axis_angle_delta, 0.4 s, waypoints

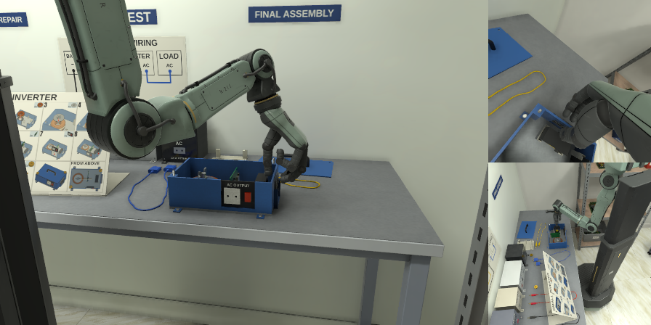R 464 199 83, -25 11 -96, 87 -41 -28, 22, tips 20 36 149, 31 76 150, 8 77 150, -13 49 80. Base. Camera 170 -611 381, 24 92 -30, 97 -25 0

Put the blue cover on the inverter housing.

position: 0.0 0.0 5.7; gripper: 2.1; thumb: -0.1 0.0 0.0; index: 0.0 0.0 0.0; middle: 0.0 0.0 0.0; ring: 0.0 0.0 0.0
base: 0.0 0.0 0.0
